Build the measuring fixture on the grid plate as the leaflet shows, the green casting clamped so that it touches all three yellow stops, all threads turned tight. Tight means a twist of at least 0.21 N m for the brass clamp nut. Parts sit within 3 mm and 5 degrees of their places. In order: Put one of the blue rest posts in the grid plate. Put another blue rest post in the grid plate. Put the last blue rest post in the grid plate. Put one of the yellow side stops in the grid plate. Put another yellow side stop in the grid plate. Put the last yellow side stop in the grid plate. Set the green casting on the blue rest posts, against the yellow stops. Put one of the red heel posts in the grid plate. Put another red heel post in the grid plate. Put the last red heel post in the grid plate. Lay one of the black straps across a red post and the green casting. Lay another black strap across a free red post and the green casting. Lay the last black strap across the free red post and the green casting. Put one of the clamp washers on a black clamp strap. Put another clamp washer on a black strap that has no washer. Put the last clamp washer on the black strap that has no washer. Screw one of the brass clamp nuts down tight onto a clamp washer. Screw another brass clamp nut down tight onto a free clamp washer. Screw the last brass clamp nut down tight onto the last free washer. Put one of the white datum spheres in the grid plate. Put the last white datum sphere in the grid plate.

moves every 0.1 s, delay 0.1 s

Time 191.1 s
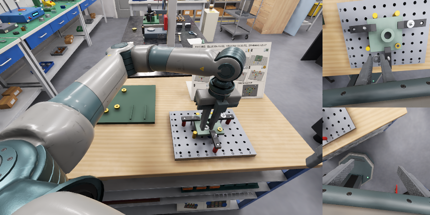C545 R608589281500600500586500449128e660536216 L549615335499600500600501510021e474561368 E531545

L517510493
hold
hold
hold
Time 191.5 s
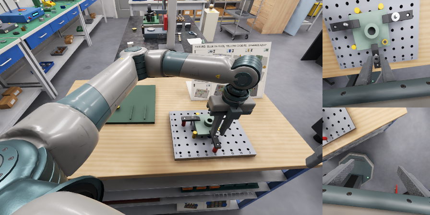C545 R608589281500600500586500449128e660535216 L555618333500600500600500506021e478562367 E531545

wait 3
L498499500
L497499500
hold
L497500500
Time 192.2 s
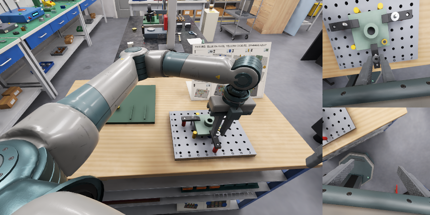C545 R608589281500600500586500449128e660536216 L555618333500600500600500505021e478563367 E531545

hold
hold
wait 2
L499500500
L498503501
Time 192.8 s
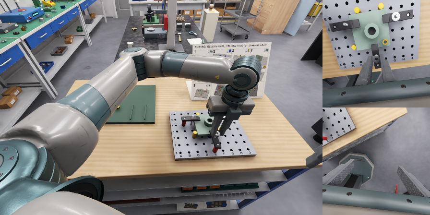C545 R608589281500600500586500449128e660536216 L555618333500600500600500505021e478563367 E531545

L498505501
L498506501
L499507500
L499507500
